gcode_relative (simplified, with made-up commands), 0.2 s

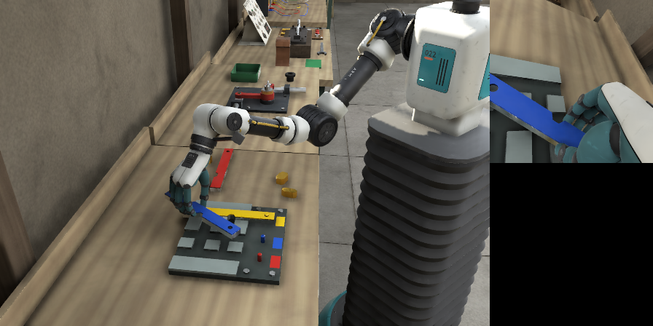R 645 -229 75, -2 11 -99, 97 26 1, 24, tips 17 29 124, 22 68 126, 3 67 125, -12 67 121, -28 64 109. Base. Camera 1086 571 723, -51 -70 -50, -80 60 -1

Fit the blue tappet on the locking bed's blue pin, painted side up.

G91 G1 X-2.7 Y16.2 Z-0.5 A0.3 B-0.1 C7.9 S8.9
